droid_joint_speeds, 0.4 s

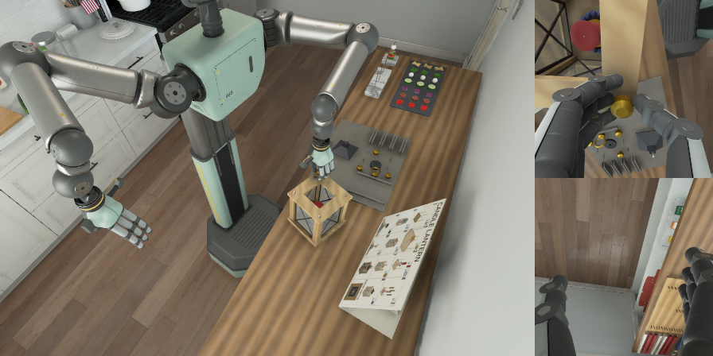R joints 40 138 -50 121 -71 30 67, 201 -593 423, 1 0 -100, 91 41 1, 126, tips 0 -75 145, 23 74 147, 0 74 147, -23 74 147. L joints 96 16 -108 108 -73 1 167, 448 36 221, 1 0 -100, -97 24 -1, 20, tips 0 19 145, 23 -10 147, 0 -19 146, -23 -14 147. Torso joints 930. Base. Camera 810 -639 1188, -41 44 -80, 78 62 -6

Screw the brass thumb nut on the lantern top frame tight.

[0.00, 0.00, 0.00, 0.00, 0.00, 0.00, 0.00, 0.00, 0.000, 0.000, 0.000, 0.000, 0.000, 0.000, 0.000, 0.000, 0.000, 0.000, 0.000, 0.000, 0.01, 0.00, -0.02, 0.01, 0.01, 0.01, -0.22, 0.97, 0.000, -0.034, -0.014, 0.000, 0.014, -0.007, 0.000, 0.014, -0.004, 0.000, 0.011, -0.007, 0.000, 0.000, 0.000, 0.000]
